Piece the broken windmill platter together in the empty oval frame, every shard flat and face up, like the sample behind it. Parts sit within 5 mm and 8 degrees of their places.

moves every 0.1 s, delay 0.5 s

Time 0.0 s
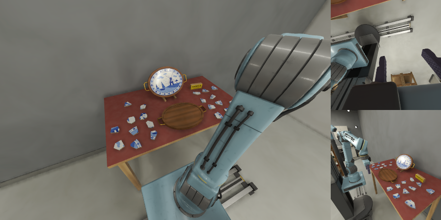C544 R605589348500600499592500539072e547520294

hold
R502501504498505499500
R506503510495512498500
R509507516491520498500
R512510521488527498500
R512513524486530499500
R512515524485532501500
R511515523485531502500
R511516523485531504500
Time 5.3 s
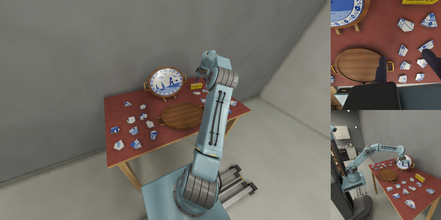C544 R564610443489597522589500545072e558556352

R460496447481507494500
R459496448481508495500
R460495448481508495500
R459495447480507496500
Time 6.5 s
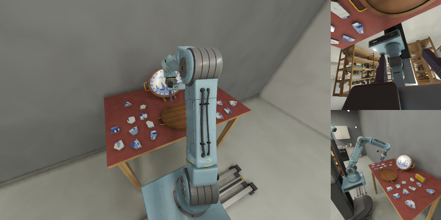C544 R511603374507582444599500513072e526532330

hold
hold
R491503497505500500482
R483508493511499501500
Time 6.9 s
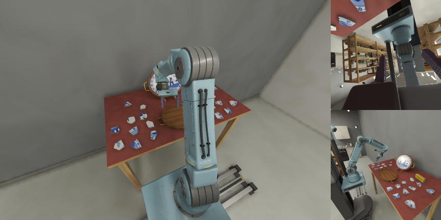C544 R500602361504571430600500506072e522531327

R479519490515498501500
R478531492518498501500
R478538493519498501500
R479540493520498502500
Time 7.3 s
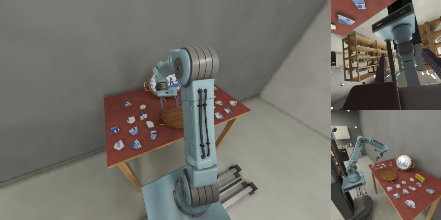C544 R499602360504571430600500505072e522531327

R482542494521498502500
R483543496521498502500
R485542498520498502500
R487542498520498503500
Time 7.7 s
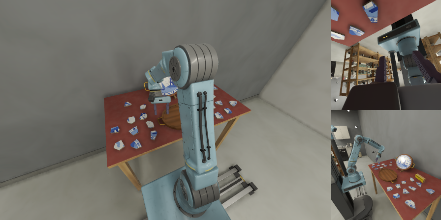C544 R490612357505585448600500508054e518528320

R491535499517498503500
R494525500512499502500
R497514500507499501500
R499505500
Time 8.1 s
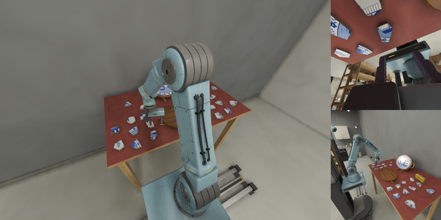C544 R482631354503597476599499512054e514527316

R500501500501500500500
R500500501
hold
R501506501
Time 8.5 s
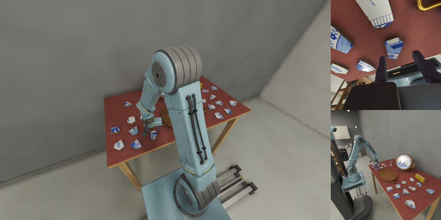C544 R478645354500600498599500514054e508528316

R501515502501500499500
R501518502
R500515500
R501511499
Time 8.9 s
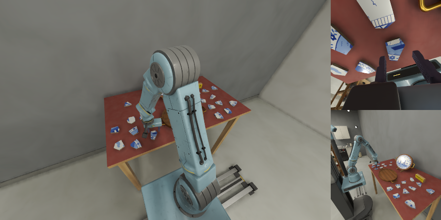C544 R478645354500600499599500514054e507528316

R500507500500500500489
R500504500
hold
hold
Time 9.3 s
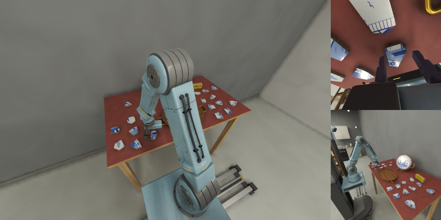C544 R478651354501600500599499514054e504531320

hold
R500496500500500500497
R500491500
R506485504
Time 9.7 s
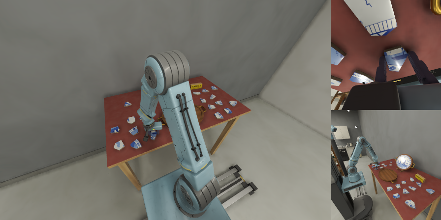C544 R478654354501600500599499514045e502532322

R515482509500499500500
R528482516500497500500
R541484523500495500500
R549489528500495500500
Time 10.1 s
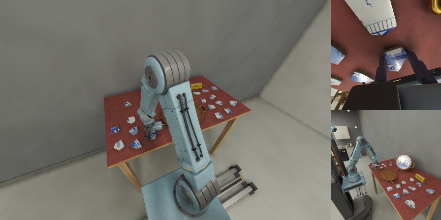C544 R478653354501600500599499514044e503532321

R553494530500496500500
R551499528500496500500
R548503526500496500500
R540505523500496500500
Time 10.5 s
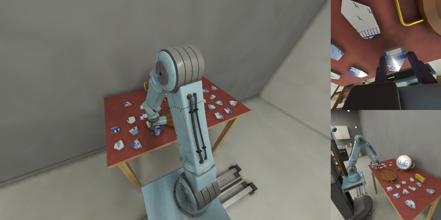C544 R487646359501600500599499517044e510529319

R528507516
R516505509500499499500
R506502503
hold
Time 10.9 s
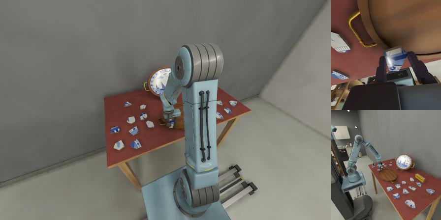C544 R510644371501600500597499524044e522528322

hold
R500500500
R500503500497500499500
R500505501495501499500e502506510
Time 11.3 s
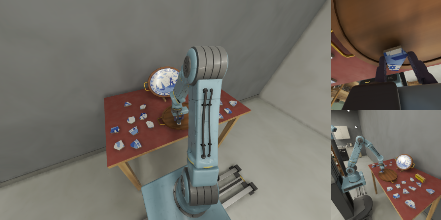C544 R521646377501600499596499527044e528531328

R499507501496501499500
R500506500
R500506499
R501506499
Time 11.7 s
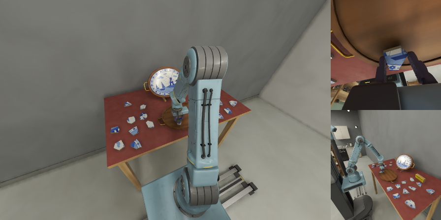C544 R521646377501600499596499527044e528531328

hold
hold
hold
R500500499500500500505
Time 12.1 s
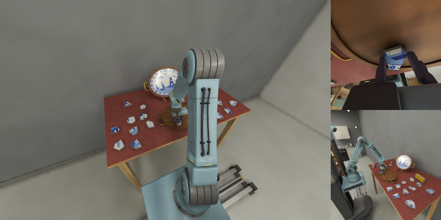C544 R521649377503600494597499526044e529533331

hold
R500500500
hold
R500498500
R499493500
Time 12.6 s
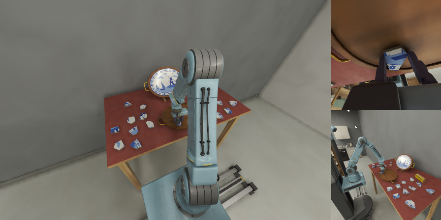C544 R521650377502600494597499526044e528534332

R491490503500499501515
R479489508501496501500
R464490516502493500500
R451491521502491500500
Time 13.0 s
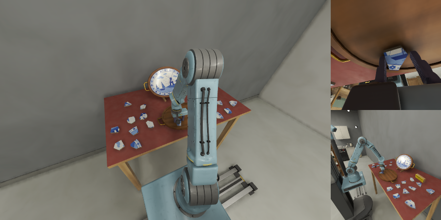C544 R521650377502600494597499526049e528534332

R442493525502489501500
R440496526503489502500
R441497526503489502500
R439498526503489502500
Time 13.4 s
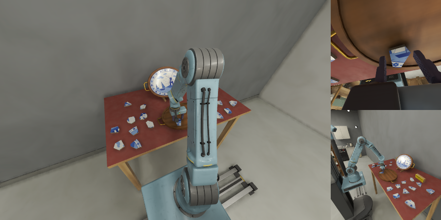C544 R516646379502600495596500529061e527533331

R440500525503489502500
R440500525502489502500
R440501526502489502500
R440502526503489502500
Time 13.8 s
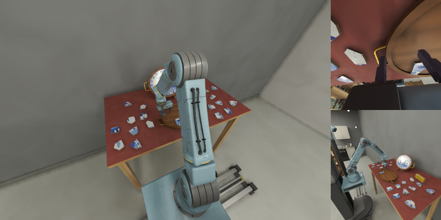C544 R493643389501600499590499543064e517537335

R442503525503489502500
R444503525502489502500
R448503523502490502500
R458503518502492502500
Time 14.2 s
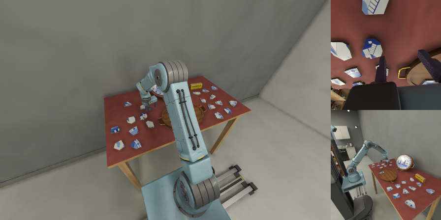C544 R467643401499600503582500558064e505547343

R466503515502494502500
R470503515501495502500
R472503513501495501500
R477504510501495501500
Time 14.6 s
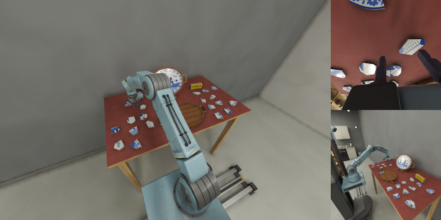C544 R441643413496600505570499571064e491563351

R486502506
hold
hold
hold
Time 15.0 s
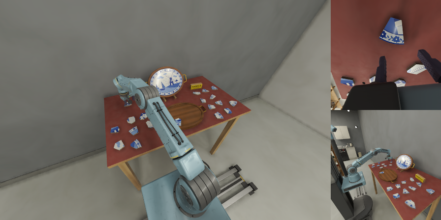C544 R424645420493600507563499578064e479580355

R500508500
R499515501
R499516501
R500514500
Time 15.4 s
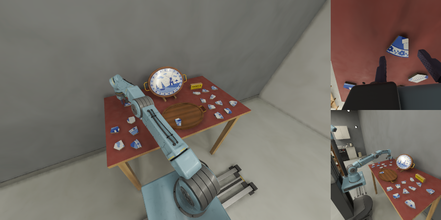C544 R418646423492599507559499581064e473594356

R500509500
R500506500501500500489
R500503500
hold
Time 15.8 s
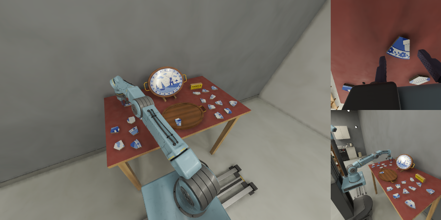C544 R417649423492599507559499580064e473595356

hold
R500499500
R500495500
R501490499
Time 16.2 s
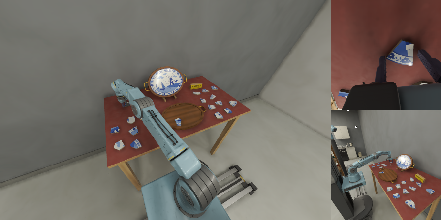C544 R417654423492599507559499581064e473595356

R508489496500498500500
R517491492500496500500
R523492490500495500500
R529493487500494500500
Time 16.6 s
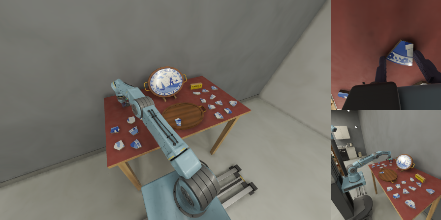C544 R417653423491599508559499581055e473595356

R535493486500493500500
R542491485500492500500
R548493484499491500500
R556494483499490500500e546463495
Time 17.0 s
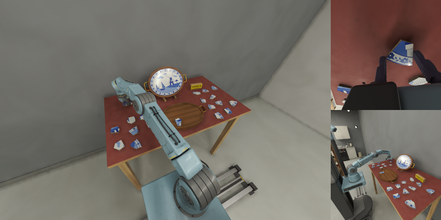C544 R421649421491599508557499582055e477586356

R557494484500489500500e546468494
R558496484500489500500
R559496485500489500500
R558497486500489500500
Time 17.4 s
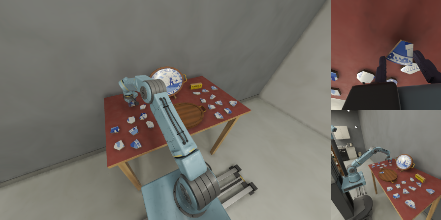C544 R436646415490599507548499588055e490567354

R559498487500489499500
R559498488499489499500
R559498489499489500500
R559499489500489500500
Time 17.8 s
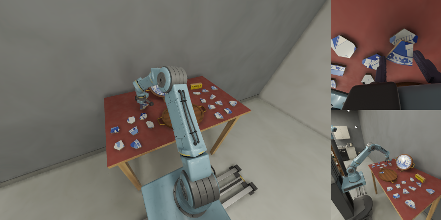C544 R461644408489599505533499594055e510552351

R559499489500489500500
R560500490500489500500
R560500491500489500500
R558500492500489500500
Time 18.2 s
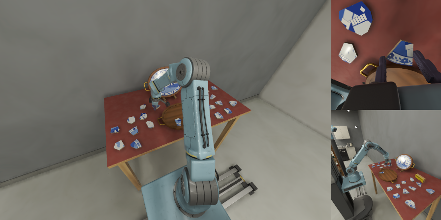C544 R487643401489599502516499599055e528544345

R559501492500489500500
R559502493500490500500
R560503494500490499500
R559503496500489499500
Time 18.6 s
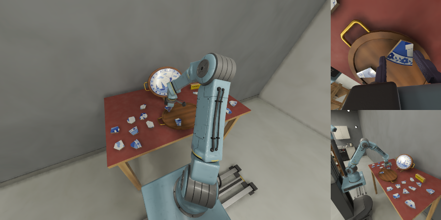C544 R513643396488599500499499600055e545540339

R557504497500489500500
R549504499500491500500
R536503501500493500500
R522503501500496500500
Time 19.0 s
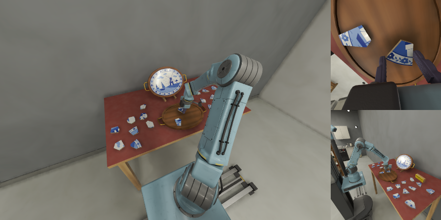C544 R539643392488599498483500599055e560539333

R511502501
hold
hold
R500502500
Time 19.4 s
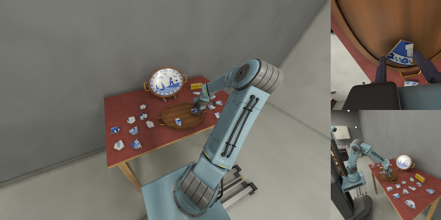C544 R564645391489599497468500595055e573542330

R500505500
R500506501
R500506501
R500506500
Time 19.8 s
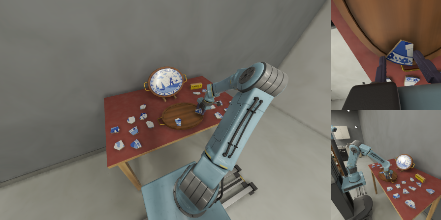C544 R570645391489599496464500593055e577544329

R501505499
R501503500
hold
R500500500
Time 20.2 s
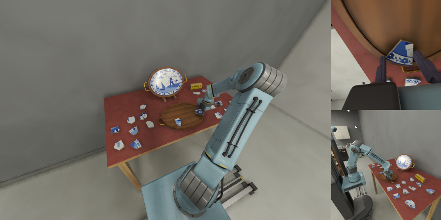C544 R570647391489599496464500593055e577545330

hold
R500500500500500500505
hold
hold
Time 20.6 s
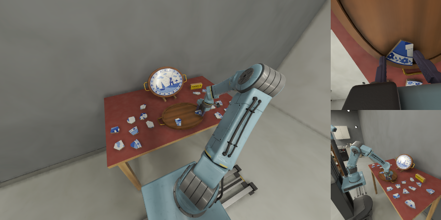C544 R570649391489599496464500593055e578546331

hold
R500499500
R500495499
R501492500500502500505
R504490503500510499500
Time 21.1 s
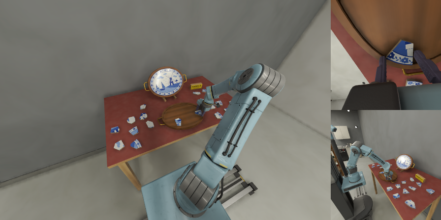C544 R570649391489599496464500593060e578546331

R507490509500521499500
R510491516500532498500
R514492522500540497500
R516494524500543497500
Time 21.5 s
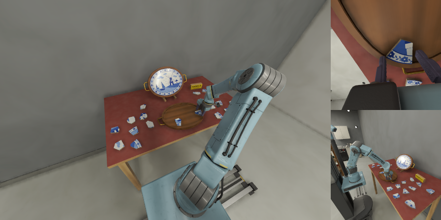C544 R570648391489599496465500594062e577545331

R518497524499545498500
R518500524499544498500
R518501524498544498500e492512519
R517502524498544498500e492515520
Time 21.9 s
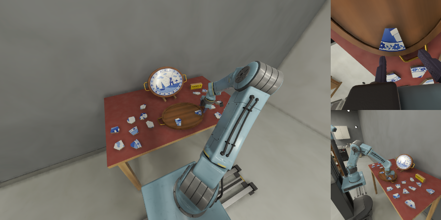C544 R574644396491600500502500600065e574544331

R516504523498543498500e491517521
R515504521497542499500
R515505520497539499500
R512505516498530499500
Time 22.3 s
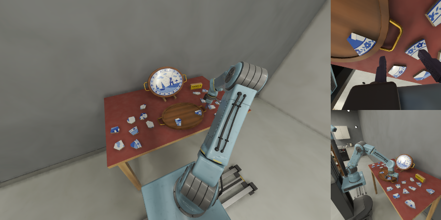C544 R582643407496600503565500576065e569546337

R507504510499520499500
R504502505500511500500
hold
hold
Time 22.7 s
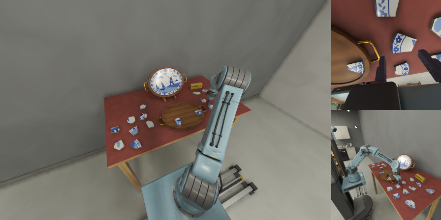C544 R589644416500600501598500521065e566553347

hold
R499508498
R499516497499499500500
R499517498
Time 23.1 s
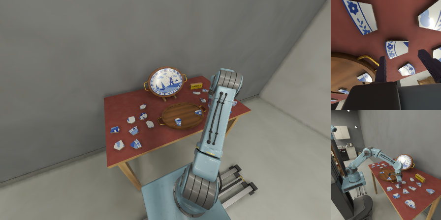C544 R592645420501600500600499495065e565559352

R499514499
R500509500
R500506500500500500489
hold
R500501500
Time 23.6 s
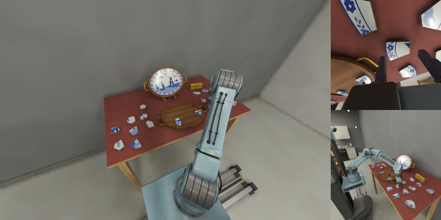C544 R592648420501600499600499495065e565560353

hold
R500499500
R500494500500500500497
R500489500500502500500
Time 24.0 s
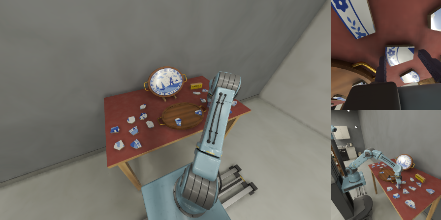C544 R592653419501600499600499496064e565562354

R499488500500511500500
R496489499500523500500
R493489498500535500500
R489488497500544500500
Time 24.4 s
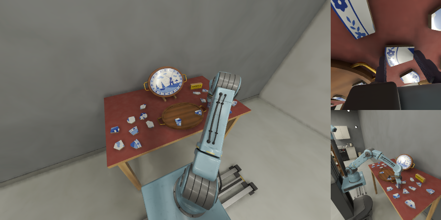C544 R592653419501600499600499496056e565562354

R487489496500548500500
R485491496500548500500
R484493496500549500500
R484495496500548500500
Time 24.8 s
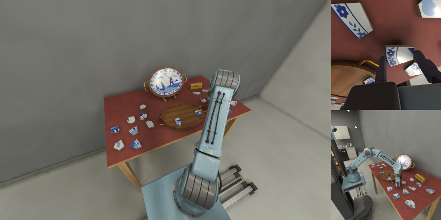C544 R591648419500600499596499471056e563560353

R483498495499548500500
R483499495499548500500
R483500496500548500500
R483502495500548500500
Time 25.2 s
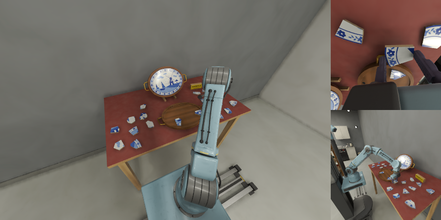C544 R585643418500600500552500415056e553555353

R484504496500545500500
R486506496500543500500
R490505497500533500500
R494504498499522500500e492502502
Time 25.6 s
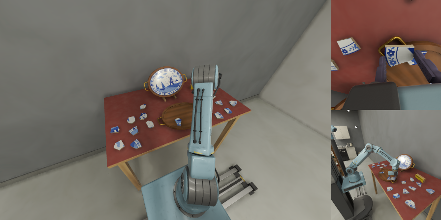C544 R577642415500600499480499402056e542553354

R497503499499512501500e498500501
hold
hold
hold
